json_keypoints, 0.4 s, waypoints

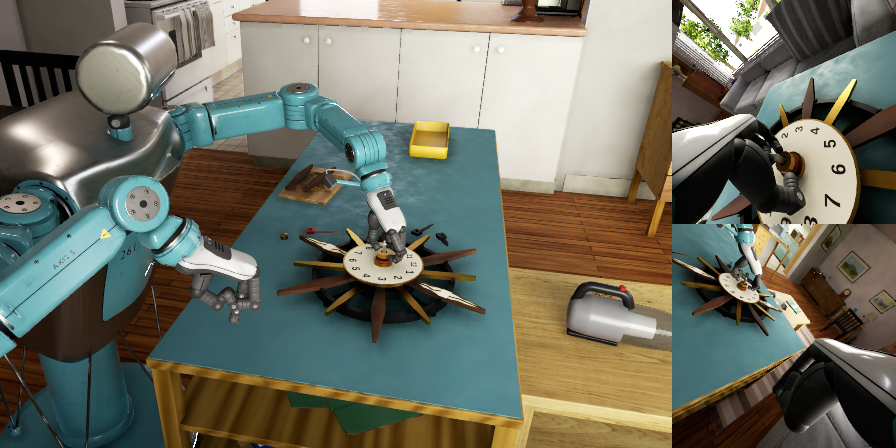R 499 -264 162, 0 0 -100, 91 42 0, 0, tips 21 44 80, 17 48 125, 6 43 74. L 668 121 57, -1 1 -100, -71 71 1, 20, tips 17 -22 106, 17 -71 108, 7 -44 74. Base. Camera 772 -872 655, -18 87 -47, 98 21 1
{"right": {"points": [499.5, -264.0, 281.9, 490.2, -268.5, 161.9, 508.3, -260.0, 161.9], "thumb": [21.2, 44.1, 80.4], "index": [17.2, 47.9, 124.5], "middle": [6.2, 43.1, 73.8]}, "left": {"points": [669.1, 119.5, 177.3, 653.6, 134.8, 57.6, 682.2, 106.3, 57.0], "thumb": [16.9, -22.0, 106.4], "index": [16.7, -71.2, 108.0], "middle": [6.6, -43.5, 74.2]}, "base": [0.0, 0.0, 0.000]}

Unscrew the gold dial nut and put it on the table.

{"right": {"points": [499.6, -264.1, 281.8, 490.3, -268.6, 161.8, 508.4, -260.1, 161.8], "thumb": [21.8, 44.7, 81.0], "index": [16.7, 48.0, 124.7], "middle": [6.1, 43.7, 74.4]}, "left": {"points": [669.5, 117.7, 176.8, 667.7, 136.5, 57.0, 670.7, 101.0, 56.7], "thumb": [17.4, -26.0, 106.4], "index": [17.2, -66.7, 108.0], "middle": [6.6, -43.6, 73.8]}, "base": [0.0, 0.1, 0.000]}
